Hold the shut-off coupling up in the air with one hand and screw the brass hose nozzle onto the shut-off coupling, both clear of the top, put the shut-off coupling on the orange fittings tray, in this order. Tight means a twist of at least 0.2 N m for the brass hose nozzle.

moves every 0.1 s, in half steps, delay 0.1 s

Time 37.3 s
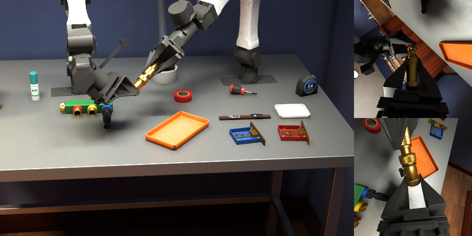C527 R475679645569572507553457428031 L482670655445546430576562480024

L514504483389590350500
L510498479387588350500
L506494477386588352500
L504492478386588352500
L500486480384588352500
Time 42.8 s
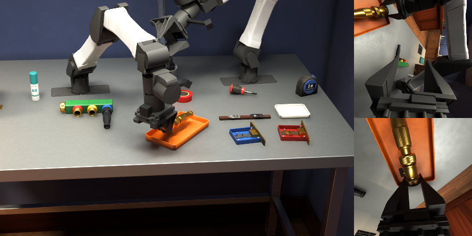C527 R499704629508600500582493443031 L496655674444543429449415488065

R509538505506496495500
R507526505506496495519
hold
hold
hold
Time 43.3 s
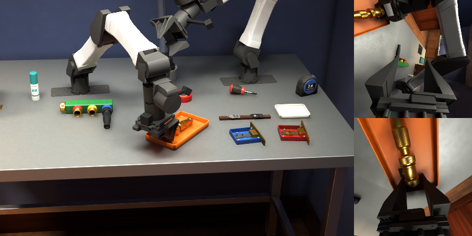C527 R500708629509600501582493444050 L496655674444543429449415488065

hold
R502516504504498500500
R502516504
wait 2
R502500504502498498500
R502480502500498496500
R502440498493498491500
R503398494487498485500
R503354492482498482500
R503318492478498476500
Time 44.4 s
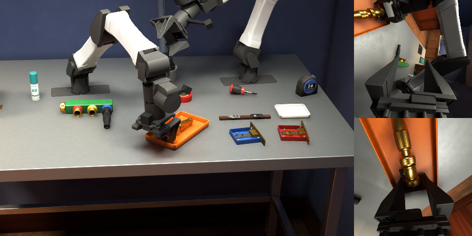C527 R500706630510599501582492444050 L496655674444543429449415488065

R505316491476498476500
R502342496480498480500
R494392505
hold
hold
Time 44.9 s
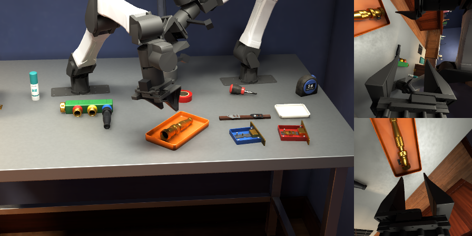C527 R501681628521597488581476446050 L496655674444543429449415488065

hold
hold
hold
hold
hold
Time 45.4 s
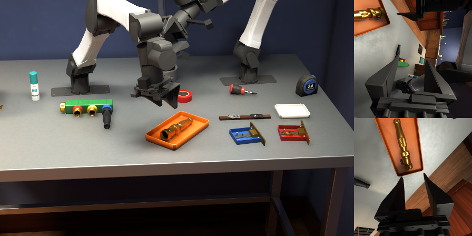C527 R500681629520598490581478446050 L496655674444543429449415488065

hold
hold
hold
hold
hold
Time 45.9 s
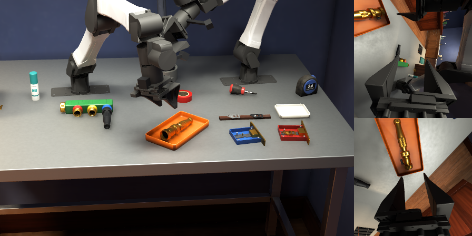C527 R500681629520598490581478446050 L496655674444543429449415488065

done
